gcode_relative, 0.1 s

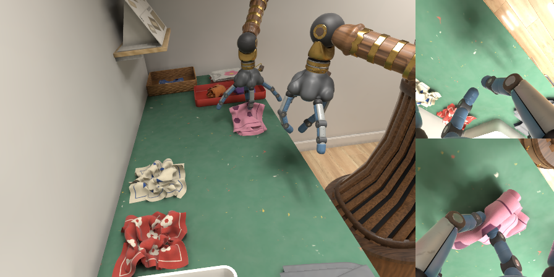R 654 -180 84, 0 0 -100, -2 100 0, 0, tips 0 -11 179, 140 0 160, 0 8 175, -140 0 161. L 579 247 199, 18 0 -98, -98 -2 -18, 15, tips 0 5 177, 140 0 161, 0 -29 179, -140 0 160. Base. Camera 865 964 644, 0 -85 -52, -99 7 -10

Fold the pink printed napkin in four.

T1 G91 G1 X0.3 Y-6.0 Z-3.4
T2 G91 G1 X0.0 Y0.0 Z0.0 A0.0 B0.0 C0.0 S15.1
